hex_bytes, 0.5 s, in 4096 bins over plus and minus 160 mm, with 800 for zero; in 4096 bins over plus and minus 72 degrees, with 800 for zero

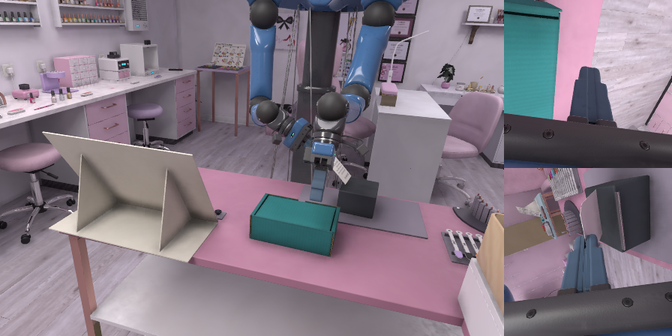R 236 374 1029, 79 46 -41, -41 89 21, 0. L 170 383 751, -16 87 -47, -28 -50 -82, 0. Base. Camera 546, 1 39 92, 100 -4 0

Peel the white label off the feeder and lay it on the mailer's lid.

BDC8457A8845BA69C9FFF7EB7F07F5800800800FFF800800800
